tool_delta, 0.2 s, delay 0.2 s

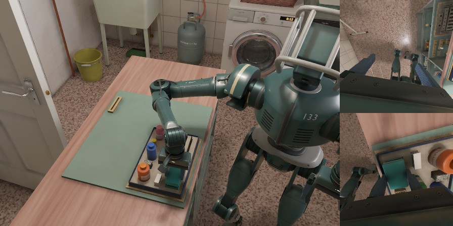R 12 948 681, 0 100 -1, -96 0 27, 51. L 423 746 430, 0 100 0, -80 0 60, 110. Base. Camera 1024, 0 68 73, 100 1 0

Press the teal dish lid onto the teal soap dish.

R502497503491494500494 B500500500
